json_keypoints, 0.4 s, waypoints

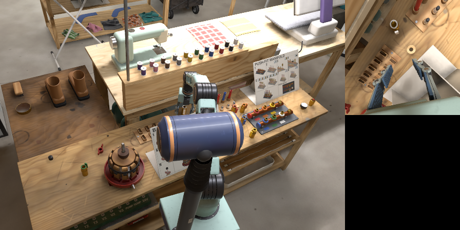R 624 -157 137, 1 1 -100, -41 -91 -1, 67. Base. Camera -443 394 1378, 63 -28 -72, -33 -94 8
{"arm": {"points": [623.0, -157.8, 257.0, 642.0, -117.1, 137.5, 606.1, -196.2, 136.5]}, "base": [0.0, 0.0, 0.000]}

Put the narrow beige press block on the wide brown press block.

{"arm": {"points": [627.6, -206.3, 186.4, 649.0, -169.6, 66.1, 604.9, -244.3, 66.7]}, "base": [-0.1, 0.1, 0.000]}
